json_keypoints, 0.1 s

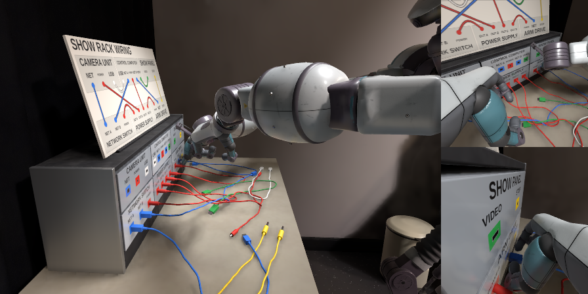R 961 -238 878, 47 -10 -88, 0 -99 11, 15, tips 24 33 132, 26 81 135, 9 55 90. L 783 116 1008, -16 -44 -88, -94 35 -1, 21, tips 24 -30 133, 25 -87 135, 9 -55 93. Base. Camera 697 961 1275, 8 -96 -26, -100 -8 -1
{"right": {"points": [904.4, -226.5, 982.6, 961.3, -221.3, 875.6, 961.2, -255.7, 879.5], "thumb": [24.5, 33.1, 132.4], "index": [25.9, 81.4, 134.9], "middle": [9.0, 54.8, 89.6]}, "left": {"points": [801.8, 169.6, 1113.5, 763.4, 123.6, 1007.5, 802.0, 109.3, 1007.7], "thumb": [24.0, -29.5, 133.3], "index": [25.2, -87.5, 135.4], "middle": [8.7, -54.7, 93.1]}, "base": [0.0, 0.0, 0.000]}

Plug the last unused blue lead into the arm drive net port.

{"right": {"points": [896.5, -227.9, 981.8, 953.5, -216.3, 875.1, 953.7, -254.6, 877.9], "thumb": [26.7, 29.1, 132.1], "index": [25.9, 81.3, 134.8], "middle": [8.0, 54.8, 92.6]}, "left": {"points": [801.8, 170.1, 1113.4, 763.4, 124.1, 1007.4, 802.2, 109.7, 1007.6], "thumb": [24.0, -29.3, 133.3], "index": [25.2, -87.0, 135.4], "middle": [8.8, -53.9, 92.9]}, "base": [0.1, 0.1, 0.001]}
